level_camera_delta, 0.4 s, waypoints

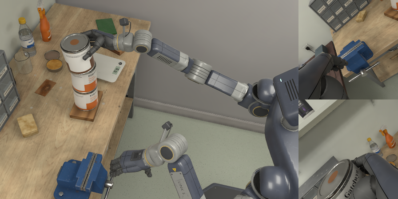R -197 789 931, -83 26 -50, -51 0 86, 96, tips 15 -13 122, 20 103 125, 3 99 126, -13 98 122, -27 99 105. L 21 972 535, 0 100 0, 98 0 -20, 96, tips 15 12 123, 21 -106 124, 4 -106 125, -13 -107 122, -28 -104 102. Camera 1169, 6 75 66, 100 -8 0

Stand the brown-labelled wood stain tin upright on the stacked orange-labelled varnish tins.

R504513544500501500489t505534504i501486503m501491500r501494501l500500501 L501500500500500500500
